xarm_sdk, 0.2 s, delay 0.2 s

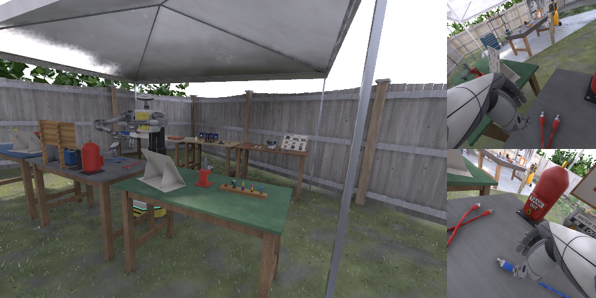R 508 13 86, -6 14 -99, 96 29 -2, 29, tips 15 28 134, 25 73 135, 6 74 135, -11 44 71. L 538 269 223, 17 -10 -98, -51 -86 -1, 28, tips 15 -29 134, 25 -73 135, 7 -73 135, -11 -43 71. Base. Camera 1855 1883 586, -90 -40 -19, -41 91 4
right.set_servo_cartesian([508.3, 12.5, 86.0, -178.8, -8.5, 106.5])
right.set_gripper_position(239)
right.move_thumb(14.9, 27.9, 134.0)
right.move_index(25.3, 73.1, 135.4)
right.move_middle(6.3, 73.6, 135.3)
right.move_ring(-10.5, 43.7, 71.3)
left.set_servo_cartesian([538.1, 269.4, 222.7, -179.7, -11.5, -30.5])
left.set_gripper_position(231)
left.move_thumb(15.0, -28.6, 134.0)
left.move_index(25.2, -73.1, 135.4)
left.move_middle(6.7, -72.9, 135.1)
left.move_ring(-10.7, -43.3, 71.3)
base.move(0.0, 0.0, 0.0)

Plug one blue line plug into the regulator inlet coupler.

right.set_servo_cartesian([508.5, 13.9, 78.2, -178.8, -8.5, 106.5])
right.set_gripper_position(237)
right.move_thumb(14.7, 28.1, 133.9)
right.move_middle(6.4, 73.9, 135.7)
right.move_ring(-10.6, 43.3, 70.8)
left.set_servo_cartesian([538.4, 269.7, 222.1, -179.9, -11.5, -30.1])
left.move_thumb(14.6, -27.8, 134.4)
left.move_index(25.9, -73.8, 136.2)
left.move_middle(6.6, -72.7, 135.1)
